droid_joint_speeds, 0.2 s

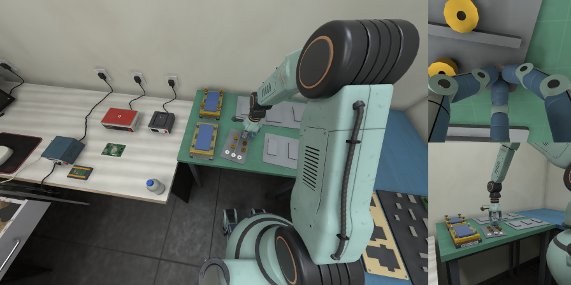R joints -3 33 109 -1 30 45, 454 23 842, 0 0 -100, 75 -66 0, 6, tips 0 -10 147, 10 6 147, -10 6 147. Torso joints 271. Base. Camera 39 210 1503, 49 0 -87, -1 -100 0

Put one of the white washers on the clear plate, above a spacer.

[0.00, -0.06, 0.01, 0.00, 0.06, 0.00, 1.00, 0.000, 0.000, 0.000, 0.000, 0.000, 0.000, 0.000, 0.000, 0.000, 0.000, 0.000, 0.000, 0.00]
